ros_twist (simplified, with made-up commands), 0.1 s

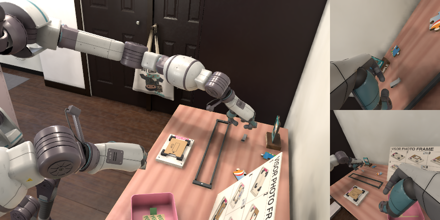R 680 -251 242, -9 66 -74, 99 12 -1, 10, tips 21 36 153, 23 79 155, 9 54 92. L 1027 268 64, 13 38 -91, -97 24 -4, 12, tips 24 -35 133, 26 -80 135, 8 -54 93. Base. Camera 878 -798 776, -16 83 -54, 97 22 4

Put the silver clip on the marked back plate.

right_twist: {linear: {x: 0.000, y: 0.000, z: 0.000}, angular: {x: 0.00, y: 0.00, z: 0.00}}
right_gripper: {position: 0.010}
right_thumb: {thumb_x: 0.000, thumb_y: 0.000, thumb_z: 0.000}
right_index: {index_x: 0.000, index_y: 0.000, index_z: 0.000}
right_middle: {middle_x: 0.000, middle_y: 0.000, middle_z: 0.000}
left_twist: {linear: {x: 0.073, y: 0.051, z: -0.060}, angular: {x: 0.30, y: -0.06, z: -0.03}}
left_gripper: {position: 0.012}
left_thumb: {thumb_x: 0.000, thumb_y: 0.000, thumb_z: 0.000}
left_index: {index_x: 0.000, index_y: 0.000, index_z: 0.000}
left_middle: {middle_x: 0.000, middle_y: 0.000, middle_z: 0.000}
cmd_vel: {linear: {x: 0.000, y: 0.000}, angular: {z: 0.00}}
